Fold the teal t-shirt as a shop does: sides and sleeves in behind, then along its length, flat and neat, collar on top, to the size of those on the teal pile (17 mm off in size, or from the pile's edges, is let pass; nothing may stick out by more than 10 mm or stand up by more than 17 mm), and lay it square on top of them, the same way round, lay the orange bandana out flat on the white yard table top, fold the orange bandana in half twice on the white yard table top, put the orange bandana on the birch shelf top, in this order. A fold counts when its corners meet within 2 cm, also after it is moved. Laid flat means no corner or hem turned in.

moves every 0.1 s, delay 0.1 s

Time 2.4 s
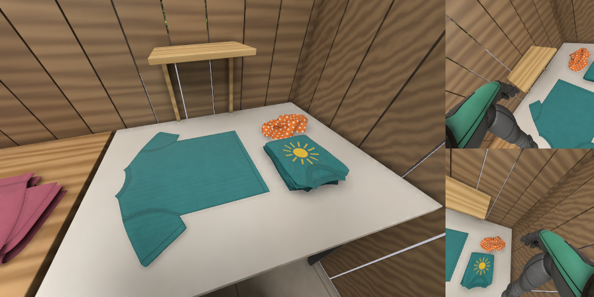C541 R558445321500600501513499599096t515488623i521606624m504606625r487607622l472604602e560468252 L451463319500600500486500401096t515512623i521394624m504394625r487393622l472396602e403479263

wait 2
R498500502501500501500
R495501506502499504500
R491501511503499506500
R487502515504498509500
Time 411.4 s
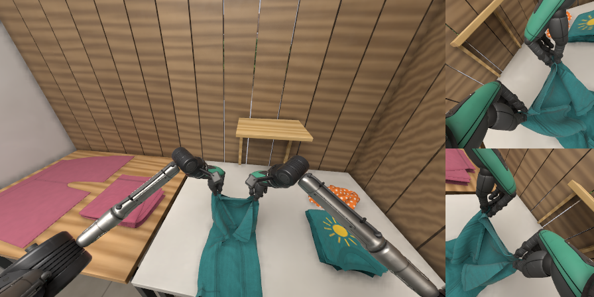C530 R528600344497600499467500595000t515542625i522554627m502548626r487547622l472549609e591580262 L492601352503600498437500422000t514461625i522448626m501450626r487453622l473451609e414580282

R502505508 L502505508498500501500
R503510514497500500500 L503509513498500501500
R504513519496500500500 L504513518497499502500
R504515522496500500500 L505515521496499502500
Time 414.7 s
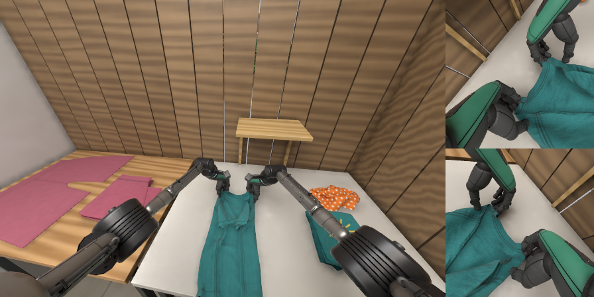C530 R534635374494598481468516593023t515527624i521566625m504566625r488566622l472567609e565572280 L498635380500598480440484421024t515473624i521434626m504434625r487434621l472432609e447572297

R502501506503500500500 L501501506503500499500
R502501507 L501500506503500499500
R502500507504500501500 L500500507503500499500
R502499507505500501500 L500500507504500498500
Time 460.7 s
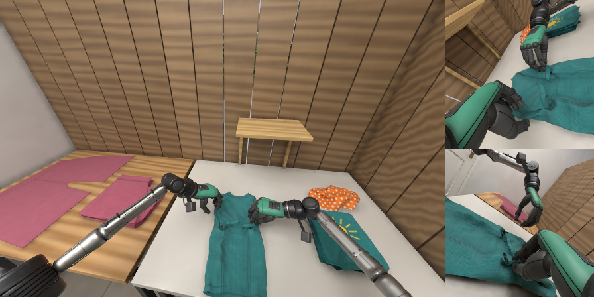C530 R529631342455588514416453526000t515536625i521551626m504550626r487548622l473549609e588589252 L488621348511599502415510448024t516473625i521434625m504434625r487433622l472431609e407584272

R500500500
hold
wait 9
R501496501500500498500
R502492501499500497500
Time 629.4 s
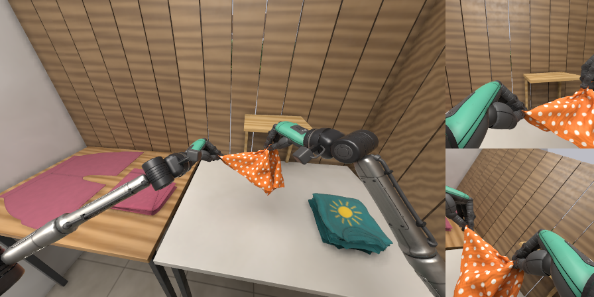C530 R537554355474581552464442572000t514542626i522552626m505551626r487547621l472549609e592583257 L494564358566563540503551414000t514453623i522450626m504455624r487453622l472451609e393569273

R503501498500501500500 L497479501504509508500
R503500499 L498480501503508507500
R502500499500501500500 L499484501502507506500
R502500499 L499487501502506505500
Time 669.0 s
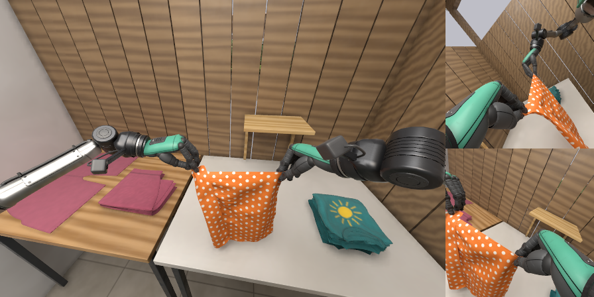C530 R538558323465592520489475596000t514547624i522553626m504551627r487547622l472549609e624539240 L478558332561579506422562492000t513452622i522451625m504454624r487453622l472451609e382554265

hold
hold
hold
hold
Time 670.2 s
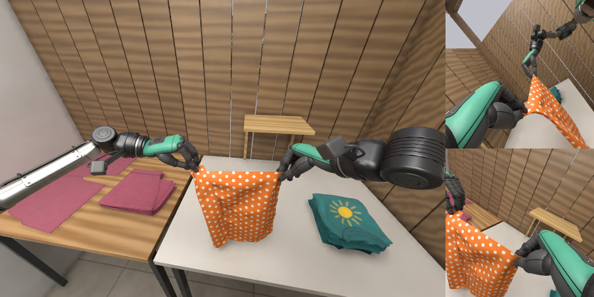C530 R538558323466592520489475596000t515547624i522553626m504550627r487547622l472549609e624539240 L478558332562578507422563495000t513452622i522451625m504454624r487453622l472451609e381554265

R501499497500502498500 L492501498508502495500
R501500497501503498500 L492501498508502495500t507469481
R501500497501503498500 L492501497509502495500e499509490
R501500497500503498500 L491502498509502495500e501515490
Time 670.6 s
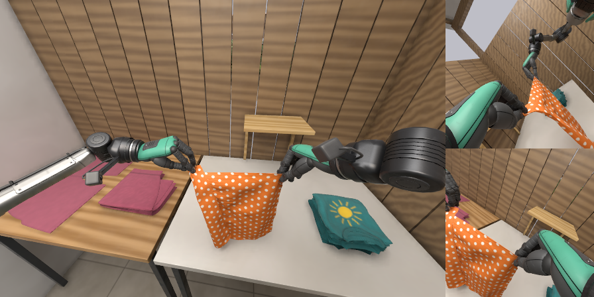C530 R538558322469593521492475596000t515547624i522553626m505550627r487547622l472549609e624538241 L475558332568572514427568503000t513452622i522451625m504454624r487453622l472451609e380555261

R501499497500503498500 L491501498509502495500e503518491
R501500497500503498500 L491501499508502495500e504517492
L493501499506502496500e504515494
R503499499500501499500 L494501500505501497500e504512495
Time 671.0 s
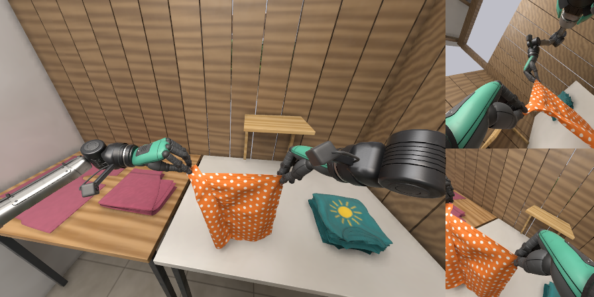C530 R538558321473593523494475597000t515547624i522553627m505550627r487547622l472549609e623538242 L473558331574564521433573514000t513451622i522450626m504454624r487453622l472451609e381561257

L495501500e502508497
hold
R503500500500501500500
hold
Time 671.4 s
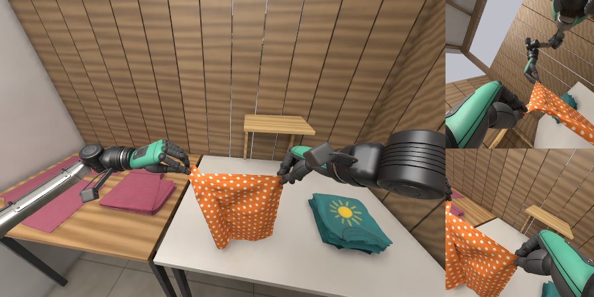C530 R537558321474594523495475597000t515547624i522553627m505550627r487547622l472549609e623538242 L472559330576561523435574517000t513451622i522449626m504454624r487453622l472451609e382565256

hold
hold
hold
hold
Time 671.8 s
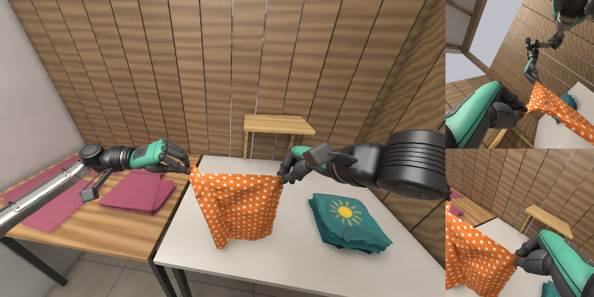C530 R537558321474594523495475597000t515547624i522553627m505550627r487547622l472549609e623538243 L472558330576561523435574518000t513451622i522449626m504454624r487453622l472451609e382565256

hold
hold
hold
hold
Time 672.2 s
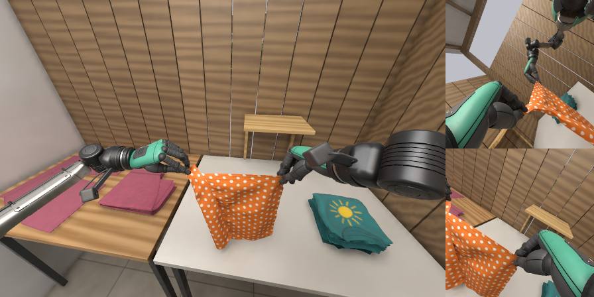C530 R537558321474594523495475597000t515547624i522553627m505550627r487547622l472549609e623538243 L472558330576561523435574518000t513451622i522449626m504454624r487453622l472451609e382565256

hold
hold
hold
hold
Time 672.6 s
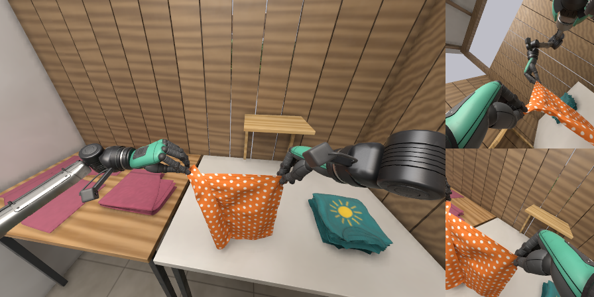C530 R537558321474594523495475597000t515547624i522554627m505550627r487547622l472549609e623538243 L472558330576561523435574518000t513451622i522449626m504454624r487453622l472451609e382565256

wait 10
B499500500
B491500500
B476500499
B460500498
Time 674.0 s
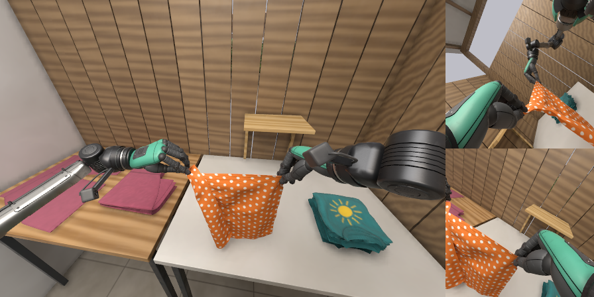C530 R537559320474594522495475597000t516547624i522554627m505550627r487547622l472549609e623538242 L472559330576561522435574517000t513451622i522449626m504454624r487453622l472451609e382565255

B448501497
B444501497
B446501497
B457500498
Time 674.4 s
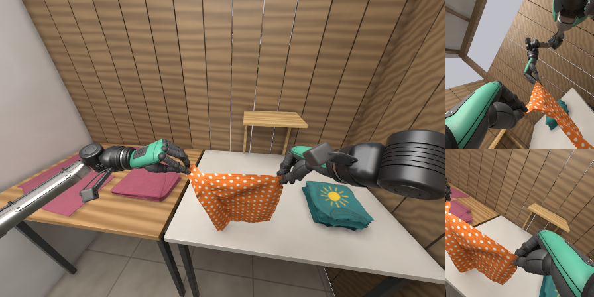C529 R538558321474594523495475597000t516547624i523554627m504549627r487547622l472549609e624538247 L472558331576561523435574518000t513451622i522449626m504454624r487453622l472451609e382565260

B472500499
hold
hold
hold
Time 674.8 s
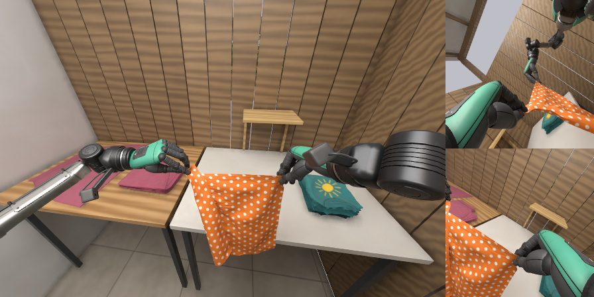C529 R537558321474594524495474597000t516547624i523554627m504549627r487547622l472549609e623538244 L472558331576561523435574518000t513451622i522449626m504454624r487453622l472451609e382565257

hold
hold
hold
hold
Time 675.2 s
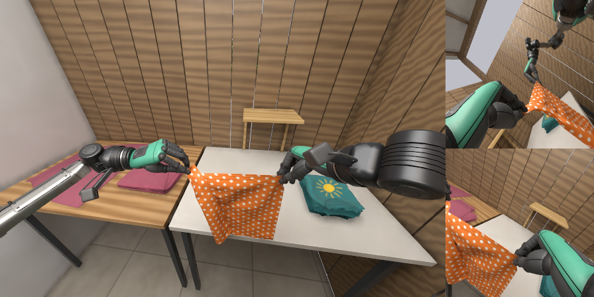C530 R538558321474594523495475597000t516547624i523554627m504549627r487547622l472549609e623538243 L472558330576561523435574518000t513451622i522449626m504454624r487453622l472451609e382565256

hold
hold
hold
R500499499 L500499499500500500500
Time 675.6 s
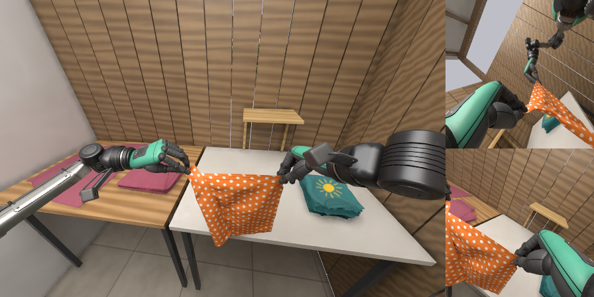C530 R538558320474594523495475597000t516547624i523554627m504549627r487547622l472549609e623538242 L472558330576561523435574517000t513451622i522449626m504454624r487453622l472451609e382565255

hold
hold
L498500501
hold
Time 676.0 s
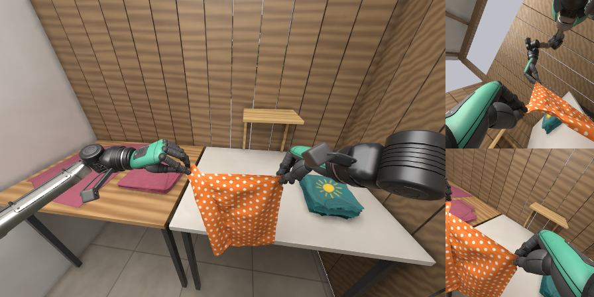C530 R537558320474594523495475597000t516547624i523554627m504549626r487547622l472549609e623538243 L472558330576561523435574518000t513451622i522449626m504454624r487453622l472451609e382565256

hold
hold
hold
hold
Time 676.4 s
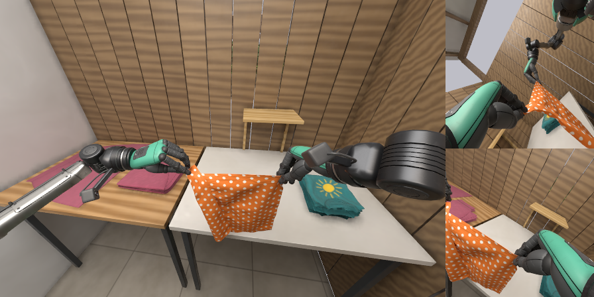C530 R537558320474594523495475597000t516547624i523554627m504549626r487547622l472549609e623538243 L472558330576561523435574518000t513451622i522449626m504454624r487453622l472451609e382565255

hold
hold
hold
hold
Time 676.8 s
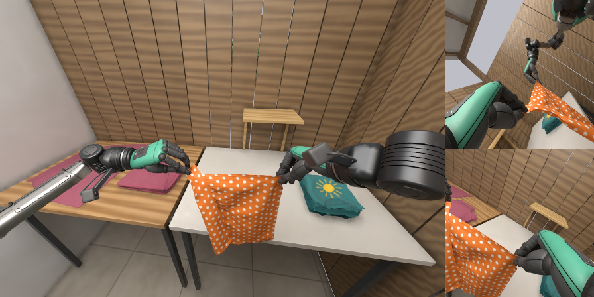C530 R537558320474594523495475597000t516547624i523554627m505549626r487547622l472549609e623538243 L472558330576561523435574518000t513451622i522449626m504454624r487453622l472451609e382565255

hold
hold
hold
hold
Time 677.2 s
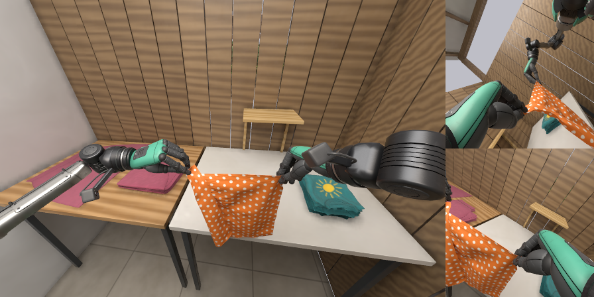C530 R537558320474594523495475597000t517547624i523554627m504549626r487547622l472549609e623538243 L472558330576561523435574518000t513451622i522449626m504454624r487453622l472451609e382565255

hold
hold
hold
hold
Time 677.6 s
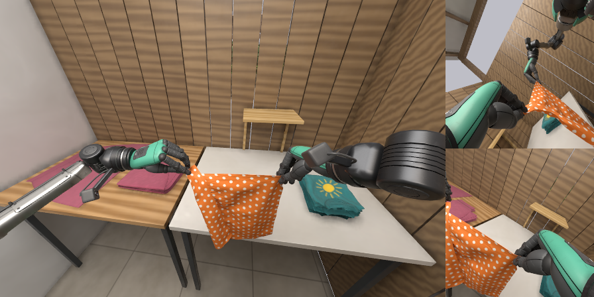C530 R537558320474594523495475597000t517547624i523554627m504548626r487547622l472549609e623538243 L472558330576561523435574518000t513451622i522449626m504454624r487453622l472451609e382565255

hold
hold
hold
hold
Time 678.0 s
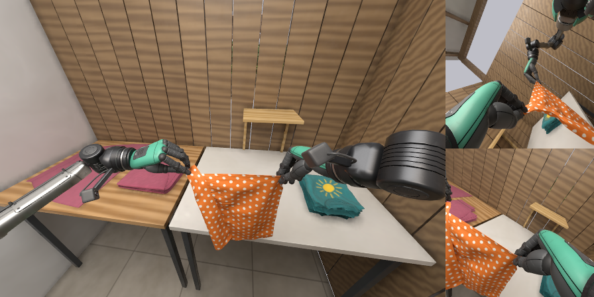C530 R537558320474594523495475597000t517547624i523555627m504548626r487547622l472549609e623538243 L472558330576561523435574518000t513451622i522449626m504454624r487453622l472451609e382565255

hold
R501501499500499501500 L498500499
R501502499499498501500 L498502498e502505498
R501503497499498501500 L498503497e503508497
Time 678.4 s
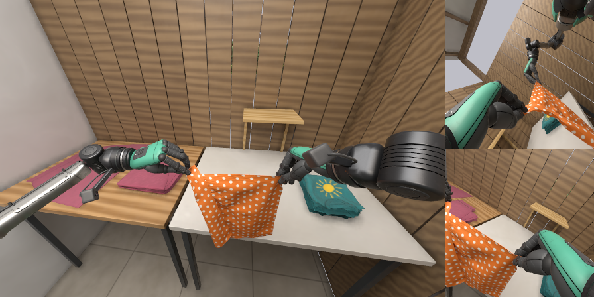C530 R537559320473594523495475597000t517548624i523555627m504548626r487547622l472549609e623538243 L472559330576561523435574518000t513451622i522449626m504454624r487453622l472451609e382565255

R502503497499497502500 L499504496499500501500e503508496
R501505496499496502500 L498506495
R501506496498496503500 L498506494499500501500
R501509495498495503500 L498509494499500501500
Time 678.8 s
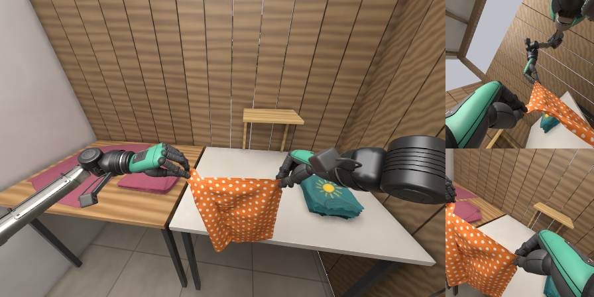C530 R537561319470593520491476597000t516548624i523555627m505548626r487547622l472549609e624539240 L472561328576562522435574517000t513451622i522449626m504454624r487453622l472451609e383568254

R501510496498494503500 L498510494499500501500
R501512496497493503500 L498513495499500501500
R501514497497493504500 L498514496498500502500
R501517499498495503500 L498517498
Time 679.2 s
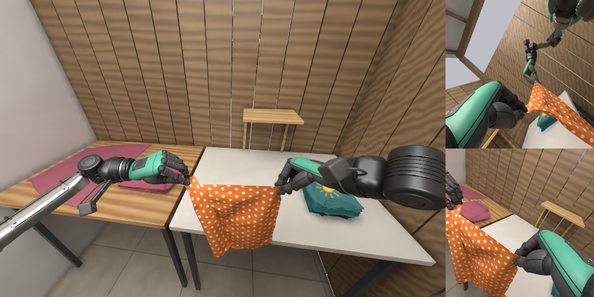C530 R536565317465593514483480597000t517548624i523555627m504548626r487547622l472549609e625539237 L472565326575562522434574516000t513451622i522449626m504454624r487453622l472451609e382569251

R501519500498497502500 L499519499498500502500
R501522500 L499523500e502504498
R501524500499500501500 L499525501498500502500e502504498
R501526500499501500500 L499527501e503506498
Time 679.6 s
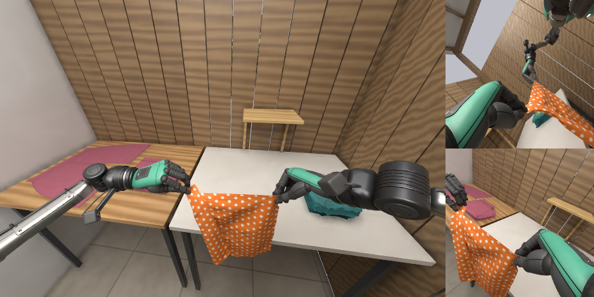C530 R536573317463592510480481596000t517548624i523555627m504548626r487547622l472549609e625541235 L471574326574564520433573514000t513451622i522449626m504454624r487453622l472451609e383571249

R502527501 L499526501e504507499
R501527501499501500500 L499527501498500501500
R501526502498501500500i495471486 L499526502498500502500
R501525503498502499500 L499526503498500502500
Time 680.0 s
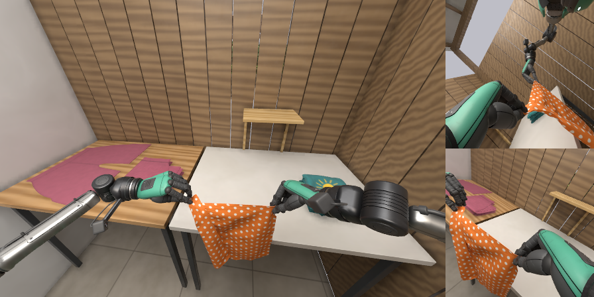C530 R536584317463592509481483597000t517548624i523555627m504548626r487547622l472549609e625544235 L472584326573565519432572513000t513451622i522449626m504454624r487453622l472451609e385573248

R502525505499503498500 L500525505498500502500
R502525507499503497500 L500525508
R502525510498503497500 L501524511499500502500
R503525513498503497500 L501524513498500502500e510507512
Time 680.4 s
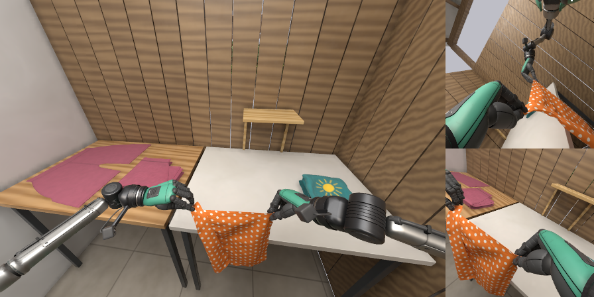C530 R536594319466594508484486598000t517548624i523555627m505548626r487547622l472549609e623548237 L472594328572567518431571511000t513451622i522449626m504454624r487453622l472451609e388577249

R503525515499503498500 L501524515e510507514
R503523516499503498500e493508513 L501523516498500502500
R503523516499503497500 L502522517
R503519517499503497500 L502520517499500502500
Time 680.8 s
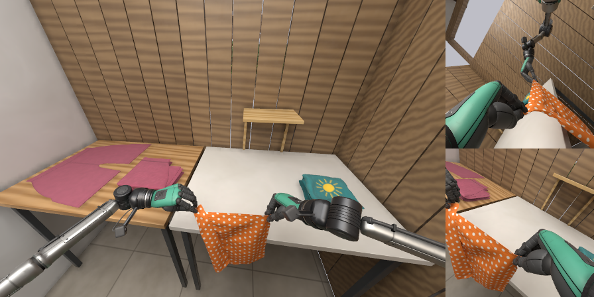C530 R537604325469595507488488599000t517548624i523555627m505548626r487547622l472549609e621553242 L473604334571569516430570509000t513451622i522449626m504454624r487453622l472451609e392581254

R503520517498503497500 L502520517498500502500
R503517517498503497500 L502517517
R503516517499503497500 L502515518498500502500
R504515517499503498500 L502514518
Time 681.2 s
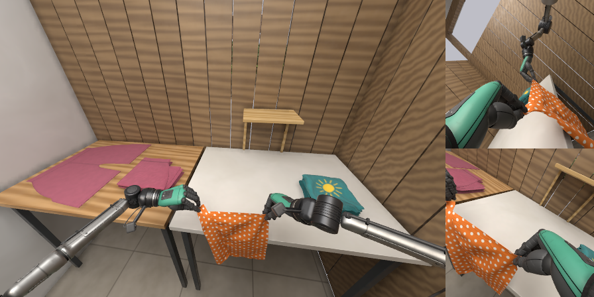C530 R538611332473596506491491599000t517548624i523555627m505548626r487547622l472549609e617556248 L474612341570570514429570508000t513451622i522449626m504454624r487453622l472451609e398584260

R504515518499503498500 L502514518499500502500
R504514518498503497500 L502513519498500502500
R503513519498503497500 L502512520
R503511519499503497500 L502511519498500502500
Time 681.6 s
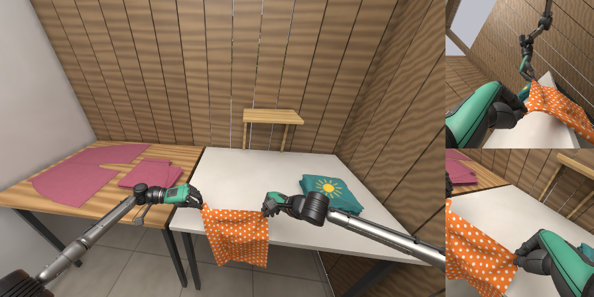C530 R539617339477597505494493600000t517548624i523555627m505548626r487547622l472549609e613560253 L475617348569572513427569507000t513451622i522449626m504454624r487453622l472451609e404586267

R503510518499503498500 L502510518
R503509517499503498500 L502508517499500502500
R503507516499502498500 L501507516
R503506514499502498500 L501505515499500502500
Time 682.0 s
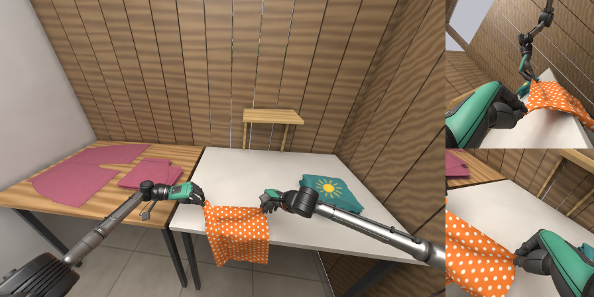C530 R540621346480598504498495600000t517548624i523555627m505548626r487547622l472549609e609562258 L476621355568573511427568506000t513451622i522449626m504454624r487453622l472451609e411585274

R503505513e494499509 L501505513
R503504511500502499500 L501503511499500501500
R503502510 L501502510
R502502507500501498500 L500501508499500501500
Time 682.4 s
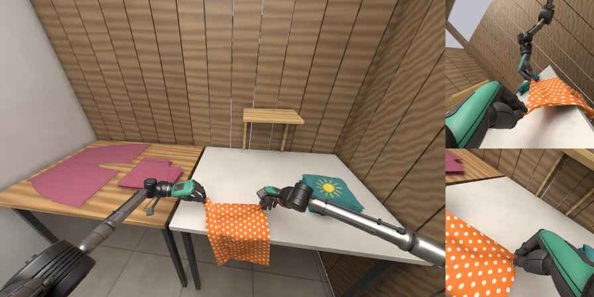C530 R540623351481598504500496600000t517548624i523555627m505548626r487547622l472549609e606562262 L476623360567573511426567505000t513451622i522449626m504454624r487453622l472451609e416584279

R502501506 L500501506
L500500504
hold
hold
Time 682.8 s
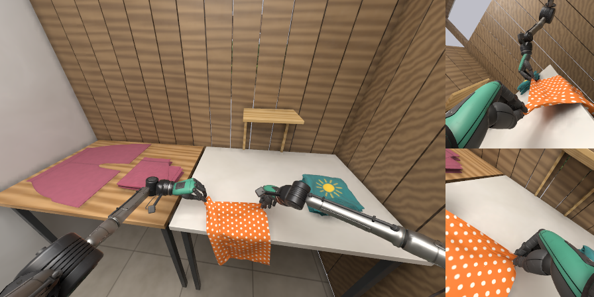C530 R541623353483598504500496600000t517548624i523555627m505548626r487547622l472549609e605562263 L477624362567573510426567505000t513451622i522449626m504454624r487453622l472451609e419582282

hold
hold
hold
R501500500499501500500
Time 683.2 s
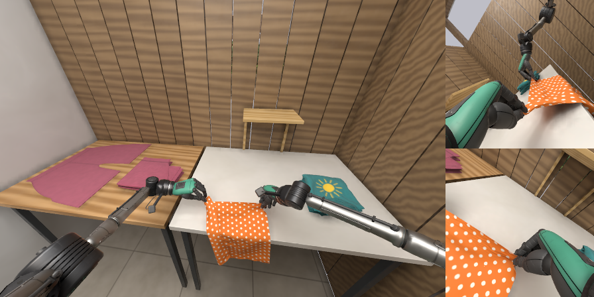C530 R541623353483598504500496600000t517548624i523555627m505548626r487547622l472549609e605562263 L477623362567574510426567505000t513451622i522449626m504454624r487453622l472451609e419582283

hold
hold
hold
hold
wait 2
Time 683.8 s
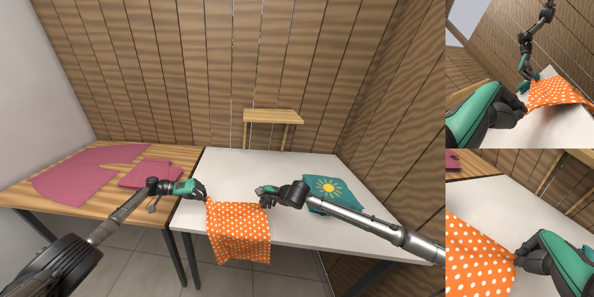C530 R541623353483598503501497600000t517548624i523555627m505548626r487547622l472549609e604562263 L477623362567574510426567505000t513451622i522449626m504454624r487453622l472451609e419582283

hold
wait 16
B502500500
B508500500
B515500501
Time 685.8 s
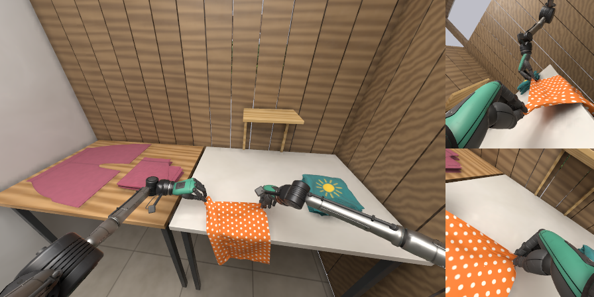C530 R541623353483598503501497600000t517548624i523555627m505548626r487547622l472549609e604562264 L477623362567574510426567505000t513451622i522449626m504454624r487453622l472451609e419582283

R502501503500500500500 B522500501
B528500501
B533500501
B537500501
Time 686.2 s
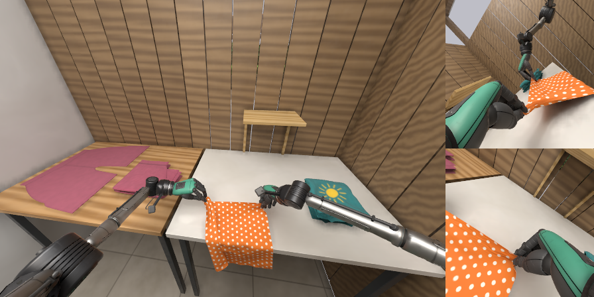C530 R541623353483598504500496600000t517548624i523555627m505548626r487547622l472549609e604562262 L477623362567574510426567505000t513451622i522449626m504454624r487453622l472451609e419582281

R501500500 B539500501
B541501501
B541501501
B540500501
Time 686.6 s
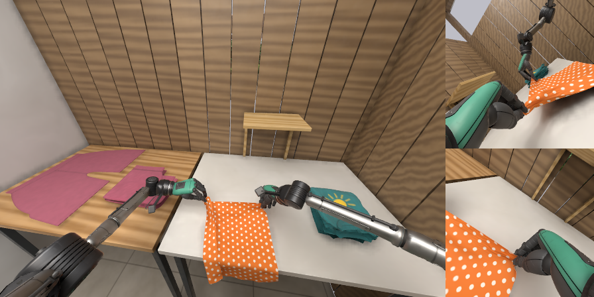C530 R541623353483598504500496600000t517548624i523555627m505548626r487547622l472549609e604562261 L476623362567574510426567505000t513451622i522449626m504454624r487453622l472451609e419582281

B537500501
B533500502
B528500501
B522500501
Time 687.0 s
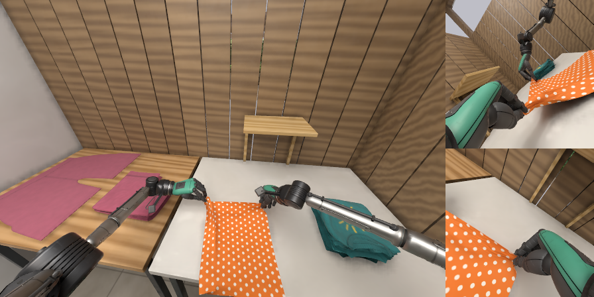C530 R541623353483598503500497600000t517548624i523555627m505548626r487547622l472549609e604562261 L476624362567574510426567504000t513451622i522449626m504454624r487453622l472451609e419582281

B515500500
B508500500
hold
hold
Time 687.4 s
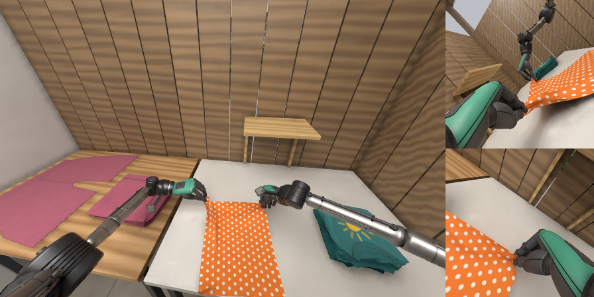C530 R541623353483598503500497600000t517548624i523555627m505548626r487547622l472549609e604562263 L477624362567574510426567504000t513451622i522449626m504454624r487453622l472451609e419582282

hold
hold
hold
R500500501 L500500501500500500500
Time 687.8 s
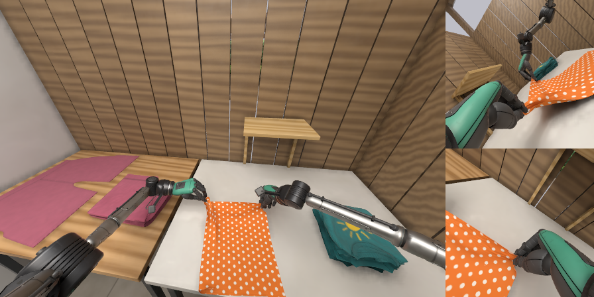C530 R541623353483598504500496600000t517548624i523555627m505548626r487547622l472549609e604562263 L477623362567574510426567505000t513451622i522449626m504454624r487453622l472451609e419582283

hold
hold
hold
hold
